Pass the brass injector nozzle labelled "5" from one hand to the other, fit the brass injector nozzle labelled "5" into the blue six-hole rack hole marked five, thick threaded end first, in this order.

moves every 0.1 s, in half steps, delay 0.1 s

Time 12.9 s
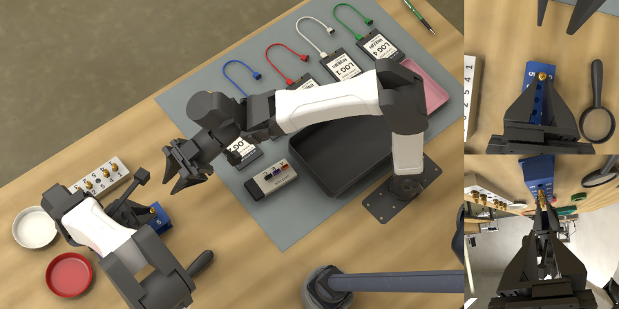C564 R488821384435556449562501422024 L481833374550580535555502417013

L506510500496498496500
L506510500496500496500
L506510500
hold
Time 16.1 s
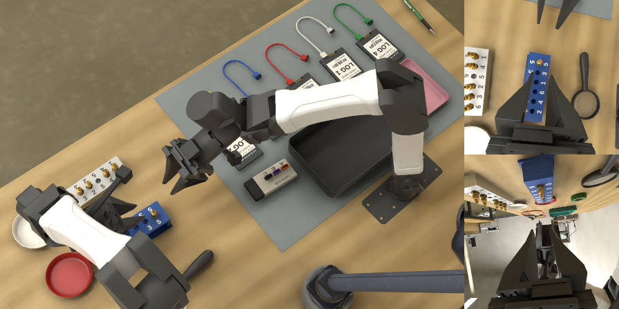C564 R488821384435556449562501422024 L474820369552578534555500416026

L490478493
hold
hold
hold
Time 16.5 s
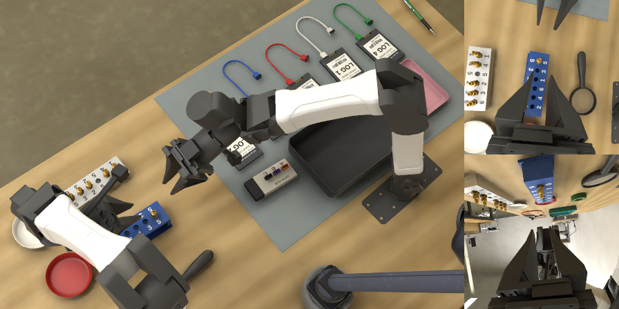C564 R488821384435556449562501422024 L473818368552578534555500416026

hold
hold
hold
hold
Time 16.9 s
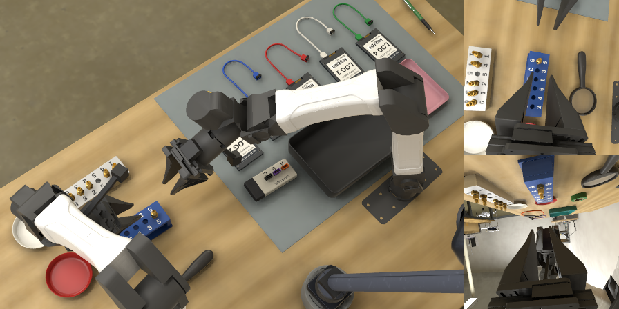C564 R488821384435556449562501422024 L473818368552578534555500416026

hold
hold
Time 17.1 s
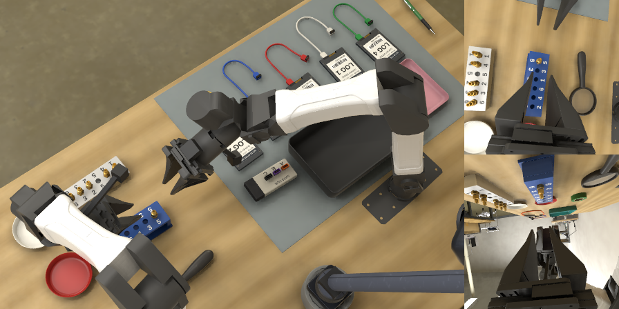C564 R488821384435556449562501422024 L473818368552578534555500416026

hold
hold
hold
hold
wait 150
done
